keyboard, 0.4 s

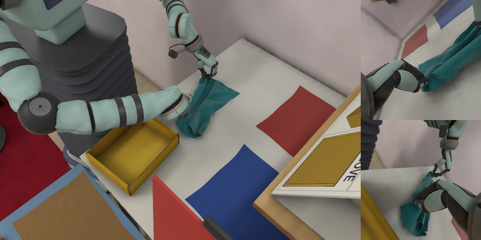R -1 729 544, 0 100 1, 44 -1 90, 0, tips 15 40 102, 19 47 105, 6 44 104. L 83 729 708, 0 100 0, -93 1 37, 0, tips 17 -40 102, 18 -50 106, 6 -39 102. Base. Camera 780, -1 81 58, 100 1 0

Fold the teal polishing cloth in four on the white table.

R> d3 r26 w6 e3 L> d4 r18 w4
